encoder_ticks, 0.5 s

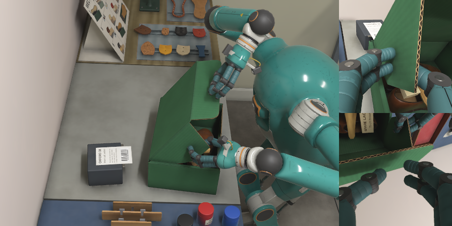R joints 158 14 -52 69 76 -101 10, 431 226 342, 60 31 -74, 4 91 41, 23, tips 0 -21 146, 12 19 147, -12 19 147. L joints 151 131 -107 126 -49 34 -109, 498 307 190, 70 -64 -32, -60 -77 22, 0, tips 0 7 146, 12 -8 146, -12 -10 145. Torso joints 325. Base. Camera 833 1269 1231, -19 -72 -67, -98 21 5
3843,2213,1457,2838,2915,898,2162,23,0,-21,146,12,19,147,-12,19,147,3768,3543,828,3478,1490,2434,813,0,0,7,146,12,-8,146,-12,-10,145,325,0,0,2048

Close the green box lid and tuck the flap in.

3826,2190,1456,2873,2916,892,2213,22,0,-20,146,12,19,147,-12,19,147,3772,3542,820,3476,1499,2432,804,0,0,-18,130,12,12,136,-12,4,140,325,0,0,2048
